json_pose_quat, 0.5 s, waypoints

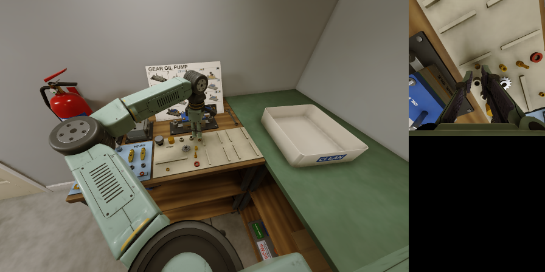R 706 -127 62, 0 0 -100, -88 48 0, 19. Camera 235 -23 512, 68 -20 -70, -28 -96 0
{"arm": {"position": [0.706, -0.127, 0.062], "rotation": [0.001, 0.510, -0.860, -0.001], "gripper": 0.019}}

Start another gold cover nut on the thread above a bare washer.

{"arm": {"position": [0.705, -0.127, 0.027], "rotation": [0.001, 0.504, -0.864, -0.001]}}
